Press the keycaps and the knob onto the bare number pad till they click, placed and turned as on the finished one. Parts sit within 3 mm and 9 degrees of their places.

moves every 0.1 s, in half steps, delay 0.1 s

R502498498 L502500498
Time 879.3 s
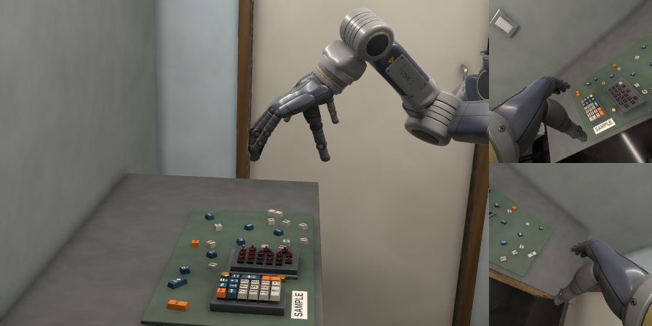C517 R543596645500600500401500511096t515488623i521606624m504606625r487607622l472604602e623595665 L523583523500600500599500489096t515512623i521394624m504394625r487393622l472396602e594574559

B504501500
B513504500
L499500496 B526509500
B537513500
B544515500
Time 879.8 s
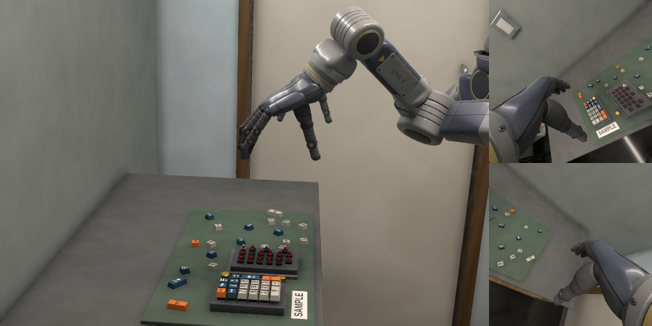C517 R533595643500600499401500511096t515488623i521606624m504606625r487607622l472604602e613595663 L513582521500600500599500489096t515512623i521394624m504394625r487393622l472396602e584574557

B546516500
B545515500
B539513499
B530510499
B518507500
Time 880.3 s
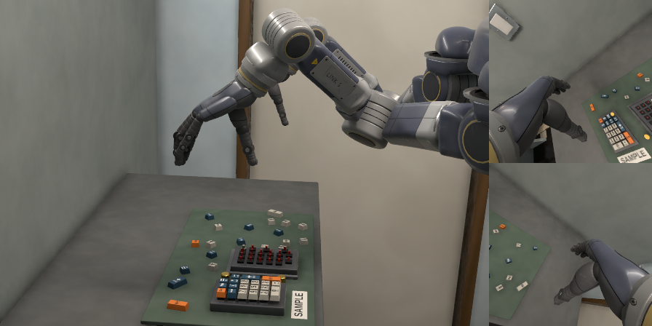C517 R509596637500600500401500511096t515488623i521606624m504606625r487607622l472604602e591595658 L488583515501600500599499489096t515512623i521394624m504394625r487393622l472396602e561574552

hold
hold
hold
hold
hold
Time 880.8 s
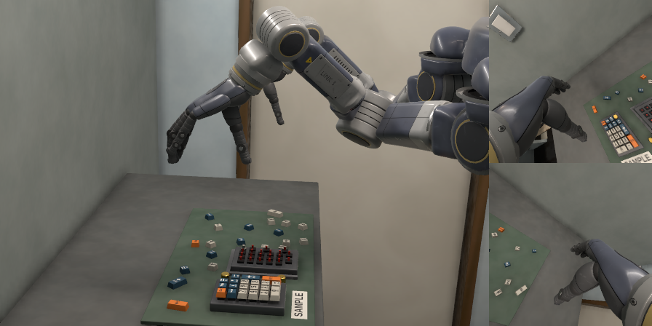C517 R509595637500600500401500511096t515488623i521606624m504606625r487607622l472604602e589595657 L489582515500600500599500489096t515512623i521394624m504394625r487393622l472396602e560574552

hold
hold
hold
hold
hold
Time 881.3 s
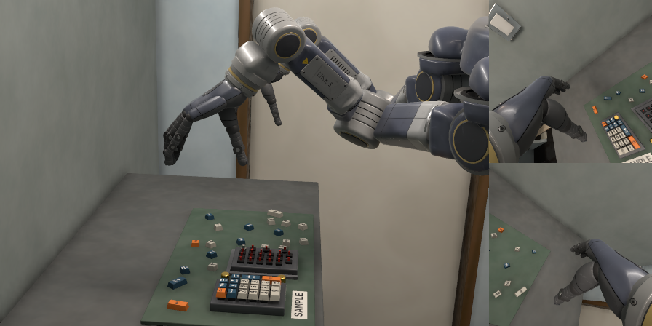C517 R508596637500600500401500511096t515488623i521606624m504606625r487607622l472604602e589595657 L488583515500600500599500489096t515512623i521394624m504394625r487393622l472396602e559574551

hold
Ri499500500m500490500r500497501
Ri497500500m500466493r500476499l501488505
Ri495500500m501445471r501442481l505457504
Ri495500500m502450457r502439455l507437481
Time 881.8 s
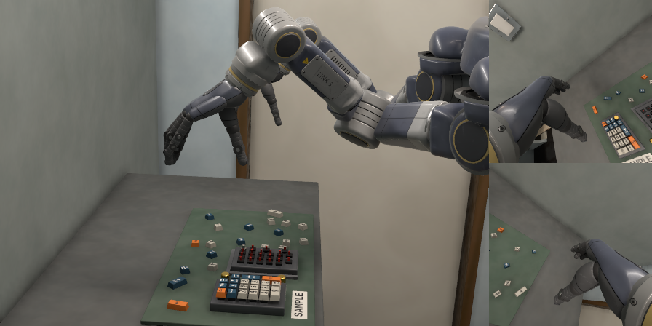C517 R508596637500600500401500511086t515488623i518605624m505572618r487580620l473589608e589595657 L488583515500600500599500489096t515512623i521394624m504394625r487393622l472396602e559574551

Rm502471460r502460450l506449455
Rm501491479l502476457
Rm501497492r501499487l500497475
Rm500500494r501500497l500500494
Rr501500498l501500498
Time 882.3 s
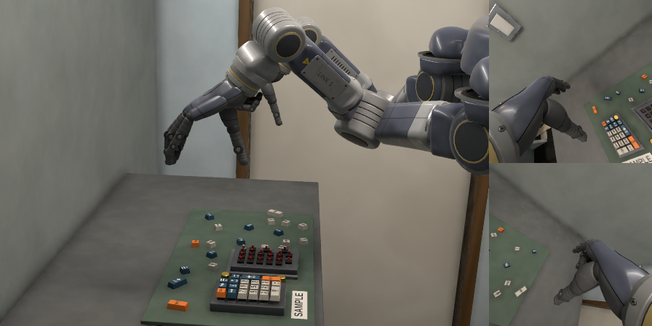C517 R508596637500600500401500511071t515488623i515605624m506543577r490540570l478538563e589595657 L488583515500600500599500489096t515512623i521394624m504394625r487393622l472396602e559574551

R501500496t500508502i500486502m500500497r500500496l501501497 L503500491
R501504494500502500500t500512502i500483502 L501500482
R496510487502508500500t500511501i500484501 L497500462
R490518475502516500500t500511500i500489500 L495498438
R483526460500524502500t500509500i500489500 L493498418
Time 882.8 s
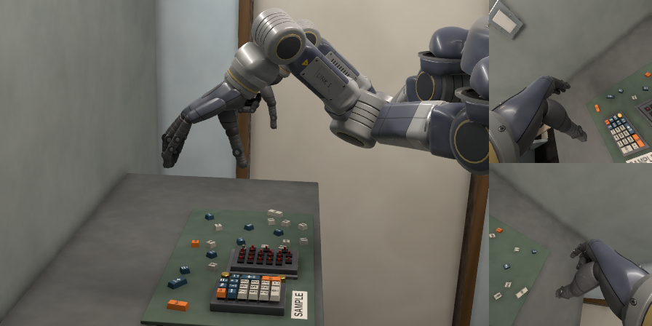C517 R506598635500600500401500517049t515501625i515587626m506543574r490540566l479539560e587596656 L487583507500600500599500489096t515512623i521394624m504394625r487393622l472396602e554573548

R476532447500534502500t500510500i500489500 L492500410e446476461
R473538442500540500500t500511500i500489500 L491500406
R471542440500540500500t500509500i500488500 L493498406
R471546440500540500500t500509500i500489500 L493500406
R473550440500542500500t500509500i500494500e440508460 L492500408e449480440
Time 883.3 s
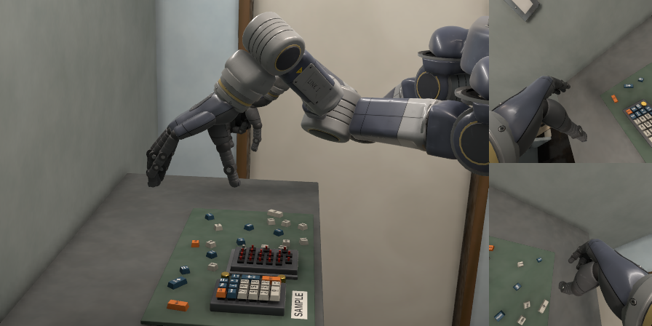C517 R499610620500600500413500550026t515515625i515569626m506543574r490540566l479539560e574599648 L484583482500600500599500489096t515512623i521394624m504394625r487393622l472396602e539567535

R473552440500542500500t500510500i500496500e441508456 L492500408e452478437
R471552442500542502500t500504500 L493498406e455482433
R471552440500540502500t500510497i501487496m500500499r500501498l500500499 L493498406e458482426
R473552440500540500500t500504500i500499500m500501500r500501500l500499500 L494500408e465482427
R473550442500542500500t501509498i501493498m500500499r500500499l500500499 L494500408
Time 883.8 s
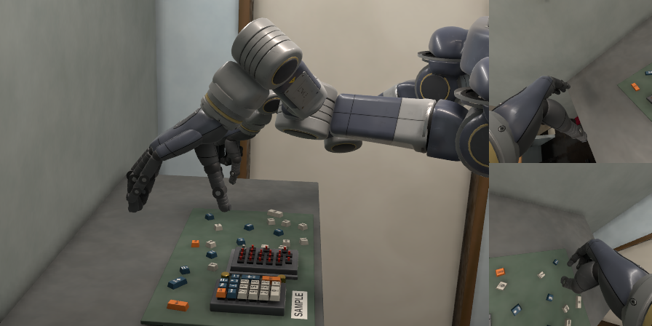C517 R490624604500600500439500579009t515527623i516559624m506543574r490540565l479539559e559602634 L481583457500600500599500489096t515512623i521394624m504394625r487393622l472396602e527561516

R471548442500542500500t501516496i502488496m500500497r500500497l500500498 L494500408
R471544442500540500500t500501500i500501500m500500501r500499500l500500501 L492498412
R471540442500540502500t499495502i498509502r500500501l500500501 L493498418
R472534444500540502500m500500502 L496498434
R472528446500540500500 L498498456e495492460
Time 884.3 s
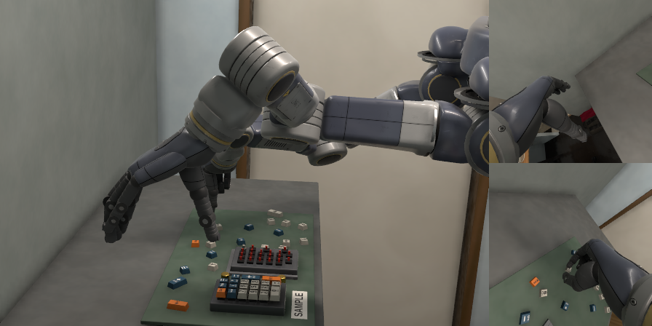C517 R482637588500600500474500597009t515529624i515564625m506544575r490540566l478539560e547603612 L479583434500600501599500489096t515512623i521394624m504394625r487393622l472396602e522559495

R477524451500536500500i500502500 L500498480e499492482
R481518461500530502500i500501500 L503498495
R488514476500520502500 L504498501
R494506489498510500500
R502506498498504500500
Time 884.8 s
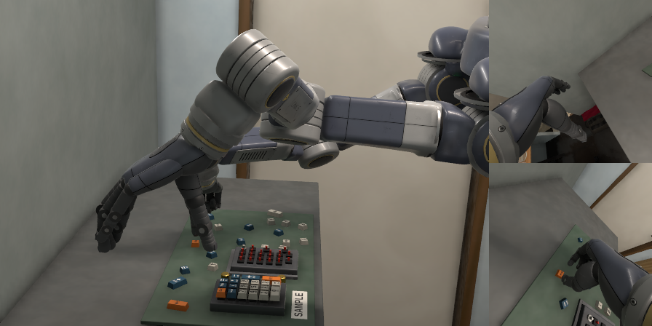C517 R477642578500600500498500600012t515527625i515565625m506544574r490540566l478539560e541598596 L479583431500600500599500489096t515512623i521394624m504394625r487393622l472396602e522558493

R502502500
R502502502
hold
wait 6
R505498503 L505496503
hold
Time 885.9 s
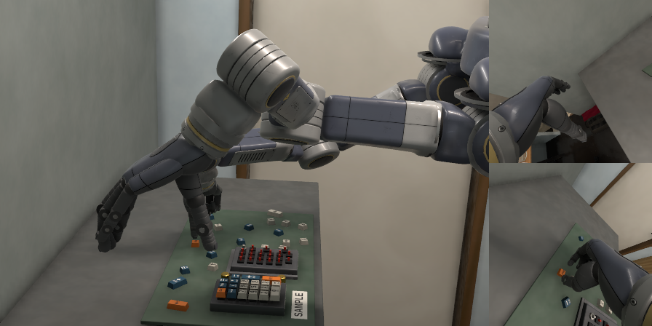C517 R477642578500600500498500600012t515527625i515565625m506544574r490540566l478539560e541599596 L479583431500600500599500489096t515512623i521394624m504394625r487393622l472396602e522558493

hold
hold
R504510499
R504522499
R504526499
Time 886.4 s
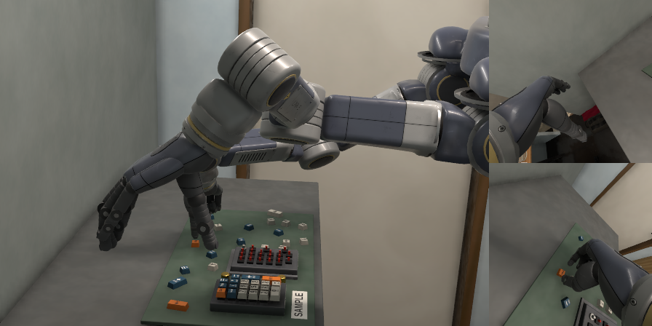C517 R477644578500600500498500600012t515527625i515565625m506544574r490540566l478539560e542600596 L479583431500600500599500489096t515512623i521394624m504394625r487393622l472396602e522558493

R502522502t500506499i500497500
R502514502i500496500
R502508502t500506500i500496500
Rt500504500i500495500
Rt500500499i500499500
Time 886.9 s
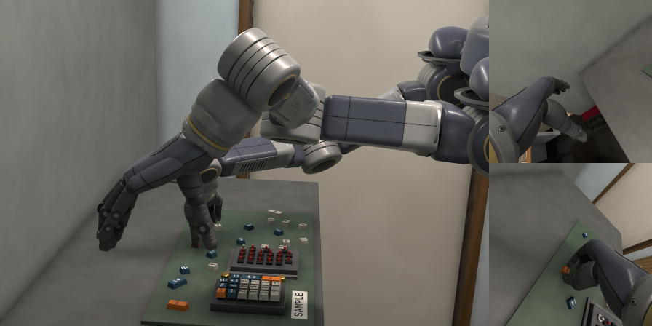C517 R477648578500600500498500600004t515533624i515562625m507543574r490540566l478539560e542601595 L479583431500600500599500489096t515512623i521394624m504394625r487393622l472396602e522558493

R502498502t500500499i500498500m500500499r500500499l501500499
R502496502t500502499i500498499m500500498
R504486501500498500500t500502500r500500498e495490505
R506476499500494500500l500500499
R507464495500478500500
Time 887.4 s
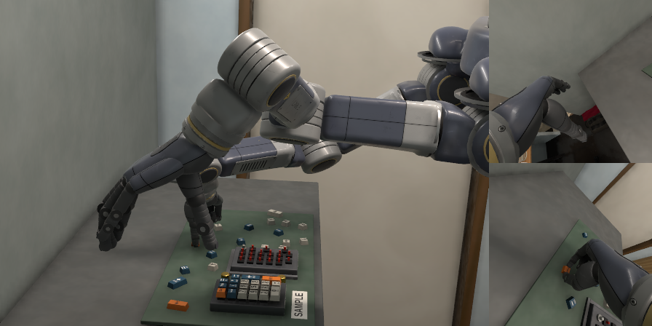C517 R477647578500600500497500600004t515533624i516560625m507544573r490540565l479539559e542600596 L479583431500600500599500489096t515512623i521394624m504394625r487393622l472396602e522558493

R512456490500460500500
R520460484500442500500
R525472479500430500500e518512556
R524486477500424500500e523514559
R524494475500422500500e527514558
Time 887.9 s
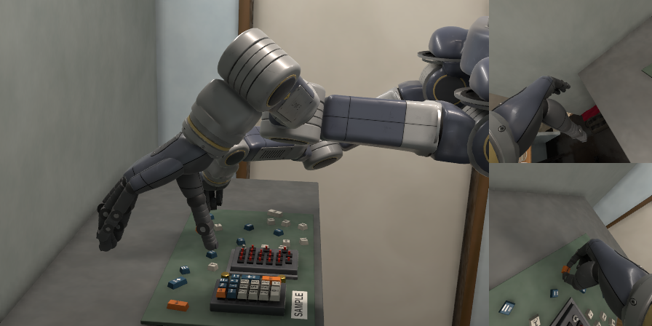C517 R481637573500600501450499587004t515533624i516560625m507544572r490540564l479539558e546603610 L479583431500600500599500489096t515512623i521394624m504394625r487393622l472396602e522558493

R524500475500422498500e530514556
R524500475500422498500e532512555
R524500477500422500500e532508555
R524498477498422500500e534506553 L502498502
R524498475498422498500e533502549
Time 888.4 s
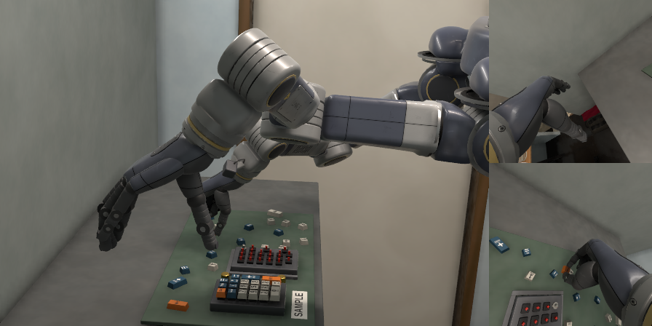C517 R487638567500600501405500530004t515533624i516560625m507544572r490540564l479539558e555606625 L479583431500600500599500489096t515512623i521394624m504394625r487393622l472396602e522558493

R524498475500422500500e530498543
R524500477500422500500e525494540
R524500477500422500500e520490535
R524498475500422500500e511484527
R524498477500422498500e504482520
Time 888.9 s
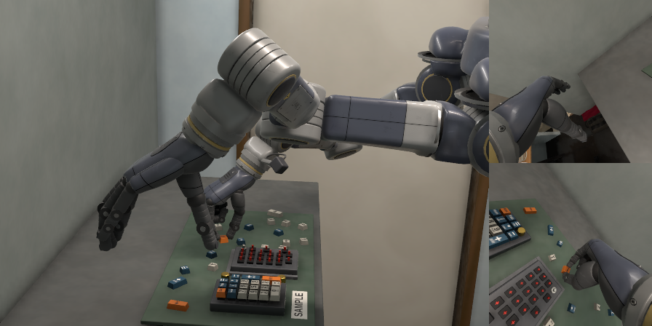C517 R494637559500600501409500458004t515533624i516560625m507544572r490540564l479539558e561603635 L479583431500600500599500489096t515512623i521394624m504394625r487393622l472396602e522558493

R522500478500422498500e496482511
R522500476498422500500e488484500
R522498476498422500500
R522498478500424500500
R521498480500436500500
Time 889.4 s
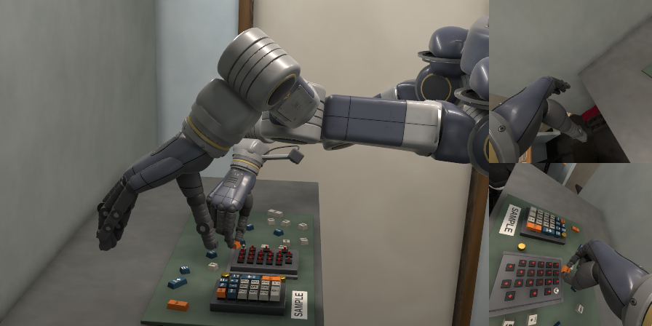C517 R499637553500600500461500408004t515533624i516560625m507544572r490540564l479539558e557599634 L479583431500600500599500489096t515512623i521394624m504394625r487393622l472396602e522558493

R518500485500452500500
R511500492500470500500
R506502497500486500500
hold
hold
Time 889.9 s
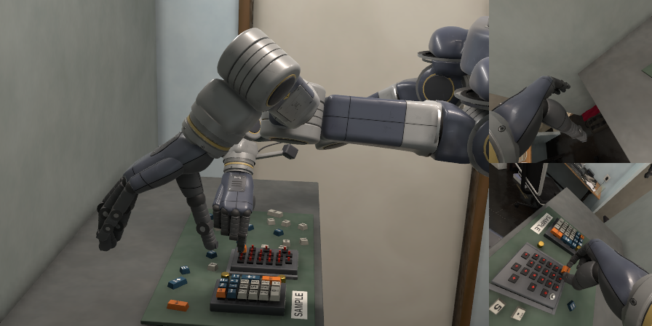C517 R502638550500600500492500400004t515533624i516560625m507544572r490540564l479539558e554599631 L479583431500600500599500489096t515512623i521394624m504394625r487393622l472396602e522558493

hold
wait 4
R500504500500502500500
R498508498500504500500
R499512496
R502514498
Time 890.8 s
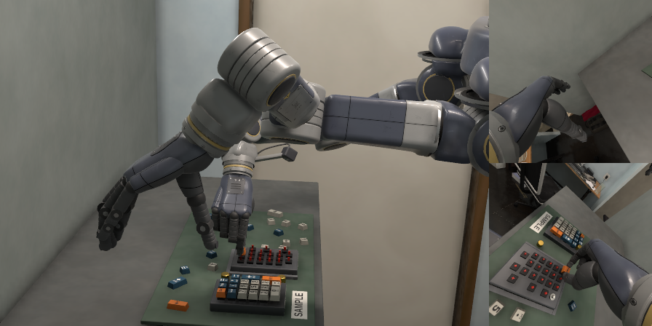C517 R502640549500600500490500400004t515533624i516560625m507544572r490540564l479539558e554599630 L479583431500600500599500489096t515512623i521394624m504394625r487393622l472396602e522558493

R502512500
R502508502i500499500
R502502502t500501500
R502498502t500499500i500501500
R502494502t500497500i500502500
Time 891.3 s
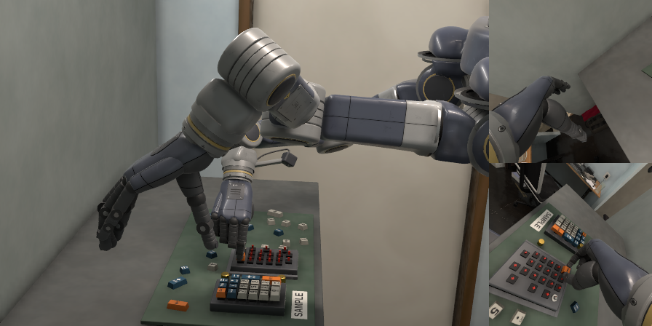C517 R502642549500600500490500400004t515533624i516560625m507543572r490540564l479539558e555600630 L479583431500600500599500489096t515512623i521394624m504394625r487393622l472396602e522558493

R502492502t500496500i500504500
R502488502500498500500e494488503
R507486505500494500500t500497500m500500501r500500501l500500501
R517488515500478500500i499502500
R527490528500460500500m500500502r500500502
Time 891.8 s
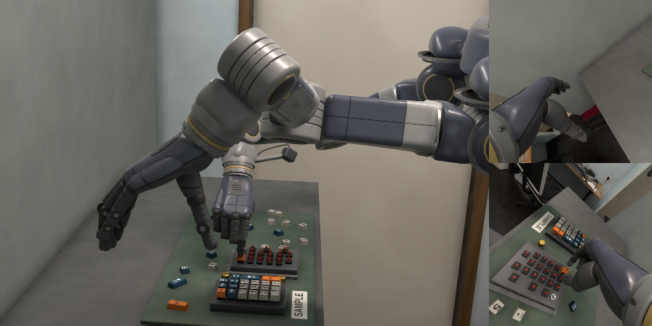C517 R503639551500600500498500400010t515529624i516564625m507543573r490540565l479539559e554598631 L479583431500600500599500489096t515512623i521394624m504394625r487393622l472396602e522558493

R537494538500442498500l500500501
R547498546500430498500i500501500
R552498550500422500500e492484501
R554498551500420500500e488478502
R554500551500420498500e488480500
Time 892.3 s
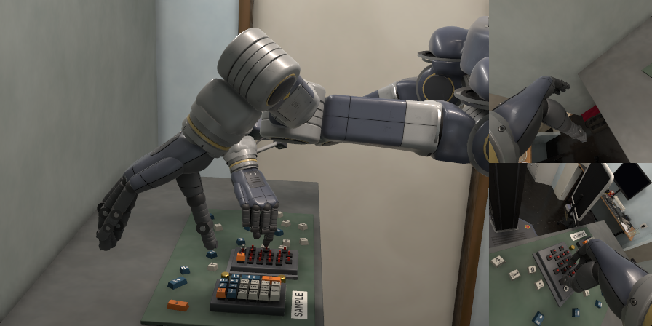C517 R515638563499600500559500419011t515528624i515566625m507544574r490540566l478539560e553595632 L479583431500600500599500489096t515512623i521394624m504394625r487393622l472396602e522558493

R554500551502420498500e488478500
R554498551502420500500e483452509
R552498552502420500500e481422518
R552500552502420500500e478406514
R552502550500424498500e481404507
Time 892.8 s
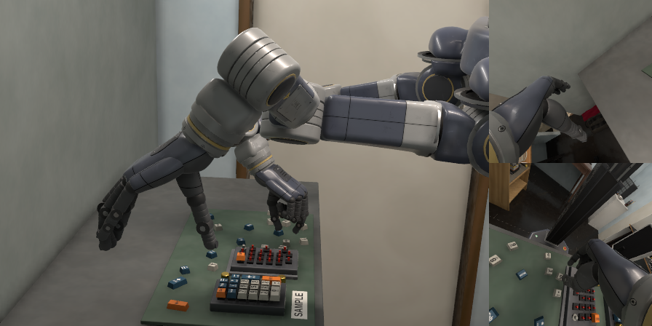C517 R529638577499600500598501481011t515528624i515566625m507544574r490540566l478539560e549580636 L479583431500600500599500489096t515512623i521394624m504394625r487393622l472396602e522558493

R544506543500436498500e486418500
R534510532502452498500e491452496
R520512519502470500500e495486495
R510514508500486500500e497502496
R505512503
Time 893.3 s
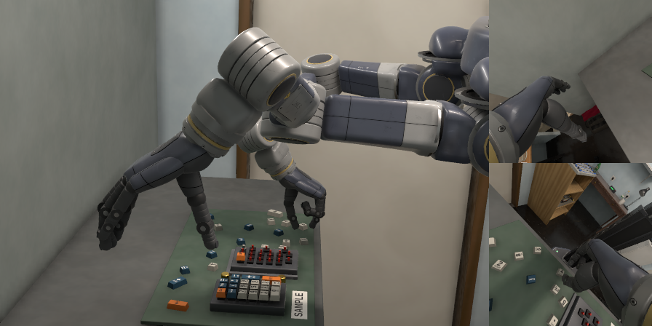C517 R536641584500600500598500520011t515528624i515566625m507544574r490540566l478539560e548569636 L479583431500600500599500489096t515512623i521394624m504394625r487393622l472396602e522558493

R502508502
hold
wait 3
R502500500
R502500498
hold
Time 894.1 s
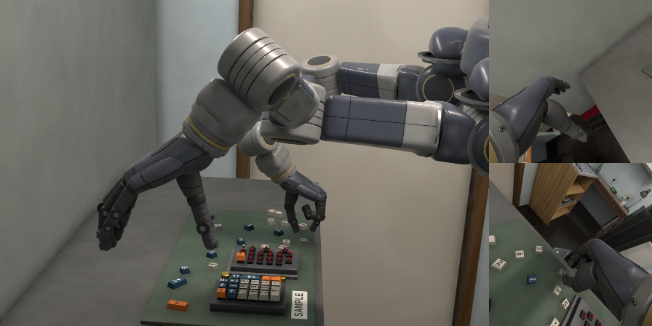C517 R536642584500600500598500520011t515528624i515566625m507544574r490540566l478539560e548570636 L479583431500600500599500489096t515512623i521394624m504394625r487393622l472396602e522558493

hold
hold
R502510500
R502522498
R502526498
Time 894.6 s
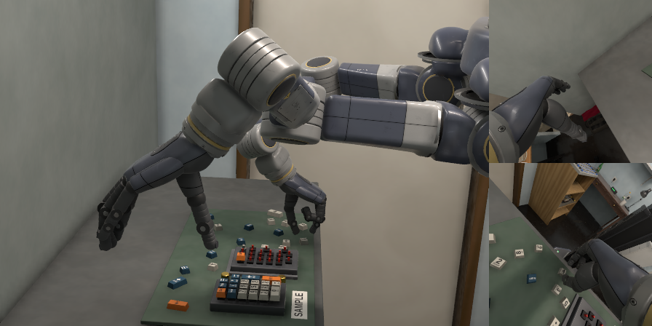C517 R536645583500600500598500520011t515528624i515566625m507544574r490540566l478539560e547571635 L479583431500600500599500489096t515512623i521394624m504394625r487393622l472396602e522558493

R502524500t500504500i500496500
R502516502
Rt500504500i500496500
R502502502t500504500i500495500
hold
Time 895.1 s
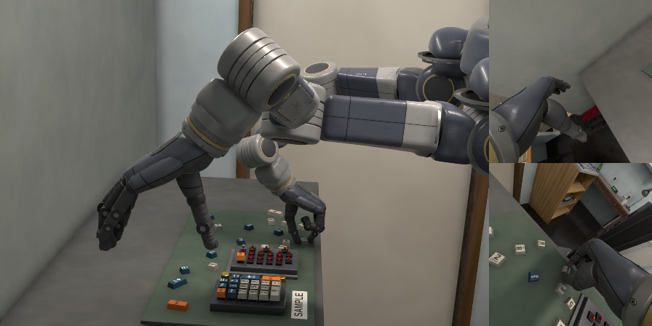C517 R536649583500600500598500520005t515532624i515561625m507544574r490540566l478539560e547574635 L479583431500600500599500489096t515512623i521394624m504394625r487393622l472396602e522558493

R502498500t500501500i500499500m500500499r500500499l501500499
R502496500m500500498
R502488500500502500500
R500476498500508500500t500502499i500497499r500500499l500500499e501482504
R497464492500524500500
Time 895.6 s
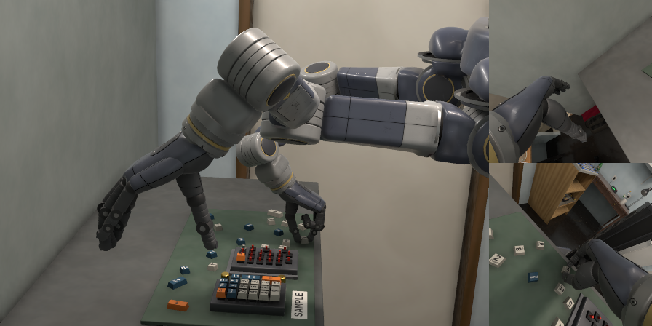C517 R536646583500600500598500518004t515533624i515561626m507544573r490540565l479539559e548572635 L479583431500600500599500489096t515512623i521394624m504394625r487393622l472396602e522558493

R496458487500540500500
R491462481500558500500e516494522
R488472476500572502500i500498500e521500525
R485484472500578500500m500500499e525508528
R487494472498580500500e530510531
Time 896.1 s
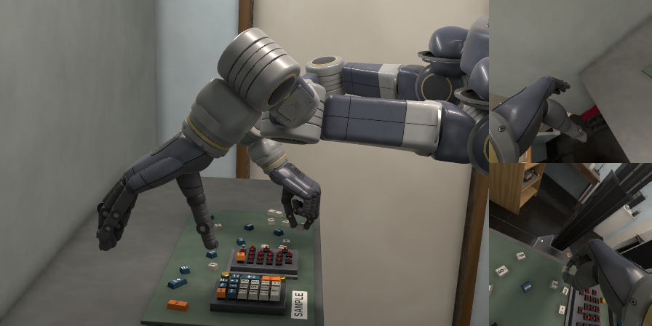C517 R533638577500600501593500462004t515533624i515560626m507544572r490540564l479539558e552571641 L479583431500600500599500489096t515512623i521394624m504394625r487393622l472396602e522558493

R487500472498580500500e535510534
R487500472500580500500e532508529
R485500472500580500500e534508529
R485500472500580502500e536500530
R487500472500580502500e531492525
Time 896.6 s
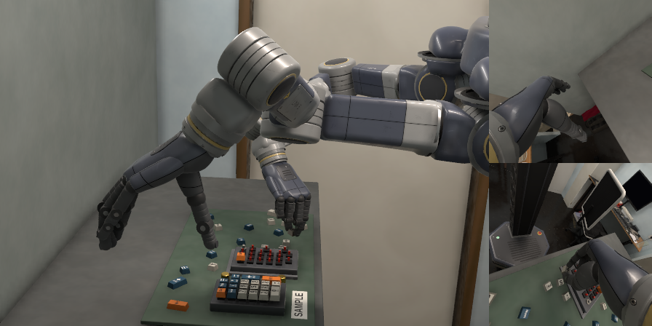C517 R528638570500600500541500409004t515533624i515560626m507544572r490540564l479539558e562572650 L479583432500600500599500489096t515512623i521394624m504394625r487393622l472396602e522558493

R487498472500580502500e526482522
R487498472498578502500e517466515
R487498474498576500500e500442502
R490498477500564500500e483426485
R493500481500548500500e475426476
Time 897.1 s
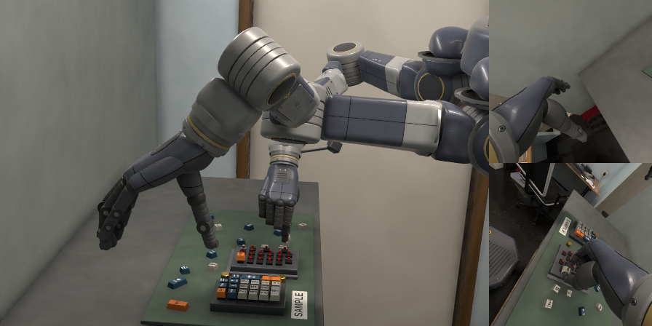C517 R524638563500600501473501404004t515533624i515560626m507544572r490540564l479539558e563559651 L479582432500600500599500489096t515512623i521394624m504394625r487393622l472396602e522558493

R493500485498542502500
R494498487498540502500e478450469
R497498484500542498500e486502488
R497498482500544498500e493560507
R491498483500546502500e496592513
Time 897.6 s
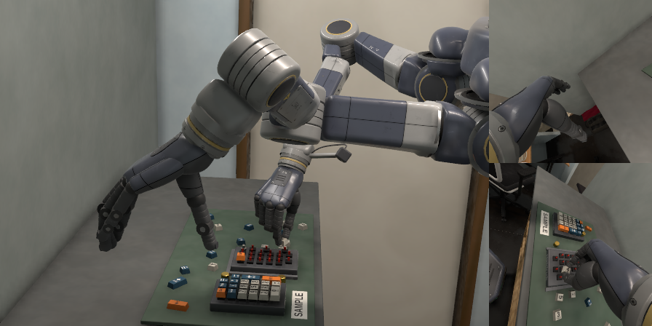C517 R522638558501600500438501421004t515533624i515560626m507544572r490540564l479539558e559554647 L479583431500600500599500489096t515512623i521394624m504394625r487393622l472396602e522558493

R487500484500554502500e487592494 Le500500498
R486500476500568502500e466580469
R485498472500578502500e449570442
R485498470500580502500e439556421
R487498472500574502500e442544417
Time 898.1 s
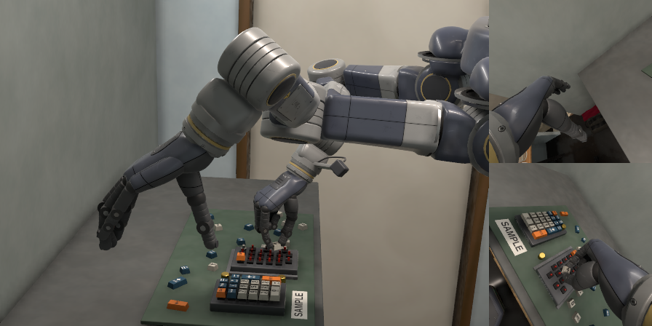C517 R518638552500600500404500474004t515533624i515560626m507544572r490540564l479539558e550575637 L479583431500600500599500489096t515512623i521394624m504394625r487393622l472396602e522558493

R490500477500560500500e456534423
R494502487500542500500e471520442
R497502494500524500500
hold
R502500500502502500500
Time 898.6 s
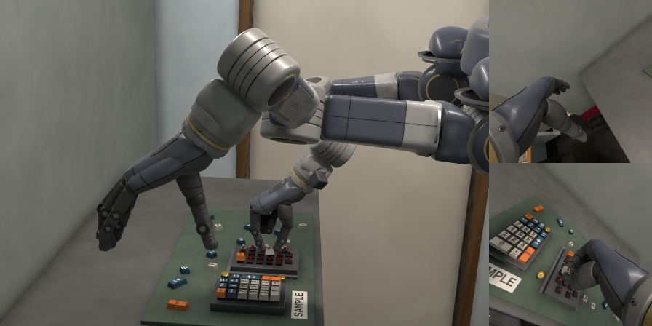C517 R516638548500600499400500508004t515533624i515560626m507544572r490540564l479539558e543580625 L479583431500600500599500489096t515512623i521394624m504394625r487393622l472396602e522558493

hold
hold
R502500502
hold
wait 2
R503502504498504500500
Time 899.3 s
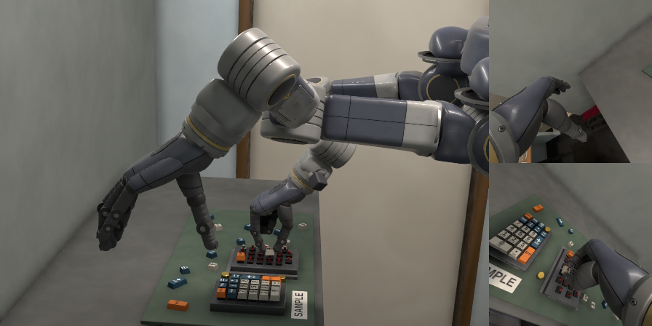C517 R516638548500600500400500508004t515533624i515560626m507544572r490540564l479539558e542580624 L479583431500600500599500489096t515512623i521394624m504394625r487393622l472396602e522558493

R503508506498508502500
R503512504500508502500
R502512502
R502510500
R502506500
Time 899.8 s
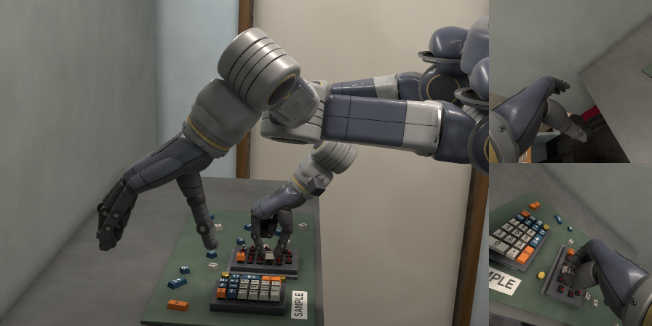C517 R516641549500600500401500513004t515533624i515560626m507544572r490540564l479539558e543583624 L479583431500600500599500489096t515512623i521394624m504394625r487393622l472396602e522558493

Rt500501500i500499500
R502498502t500499500i500501500
R502494502t500498500i500502500
R500488502t500496500i500504500
R498484500500498500500t500495500i499505500
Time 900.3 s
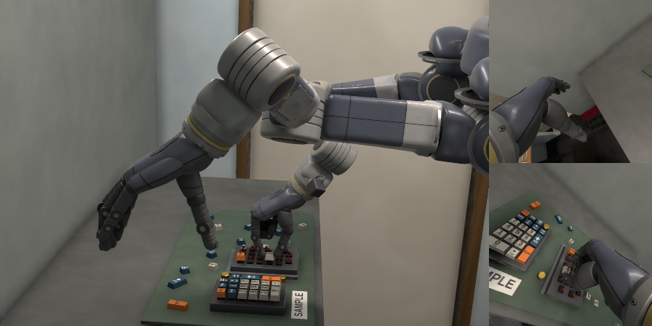C517 R516640549500600500401500512007t515531624i516562626m507544572r490540564l479539558e543582624 L479583431500600500599500489096t515512623i521394624m504394625r487393622l472396602e522558493

R492484499500496500500t500498500i499505500m500500501r500500501l500500501
R469486499500488500500t500499500m500500502e500480512
R443488498500478500500e503476518
R414492497500468500500i500500499r500500501e505478517
R395498494498460500500e502478510
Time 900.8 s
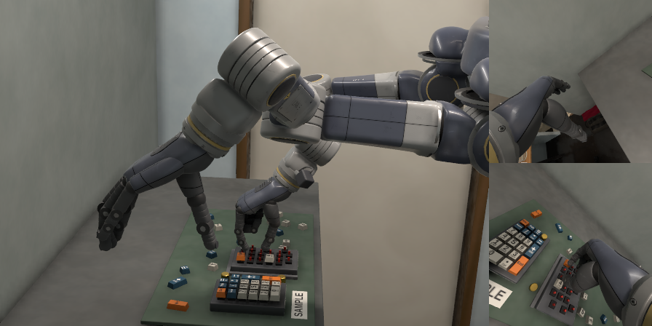C517 R503637548500600501400500496012t515528624i515566626m507544574r490540565l479539559e543577626 L479583431500600500599500489096t515512623i521394624m504394625r487393622l472396602e522558493

R387500494498458500500
R389500493500458502500
R406506495498464502500
R428512497498472502500m499500501e490504479
R459516499498484502500
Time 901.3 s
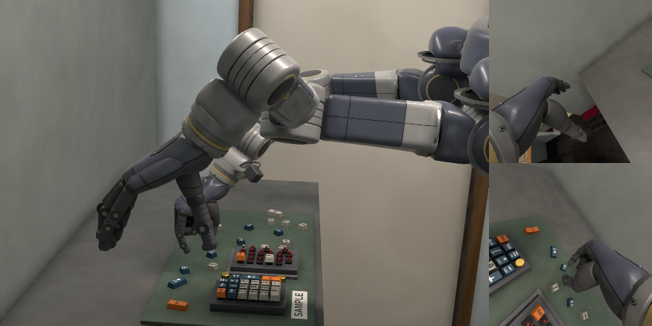C517 R476639546500600500407500463011t515528624i515566625m507544574r490540566l479539559e541576624 L479583431500600500599500489096t515512623i521394624m504394625r487393622l472396602e522558493

R486516499500492500500
R500516500500498500500
R502510502
R502504502
hold
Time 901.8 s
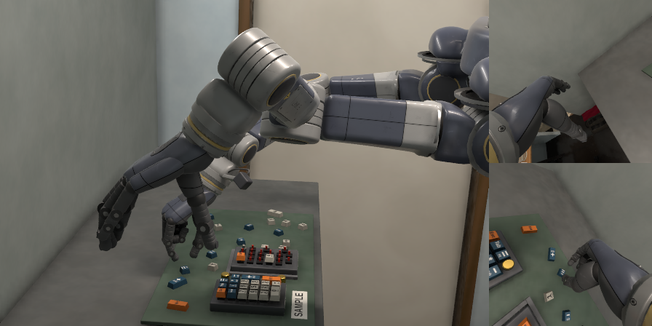C517 R474642546500600500408500460011t515528624i515566625m506544575r490540566l479539559e541577622 L479583431500600500599500489096t515512623i521394624m504394625r487393622l472396602e522558493

R502500500
hold
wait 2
R502512502
R502524502
R502526502
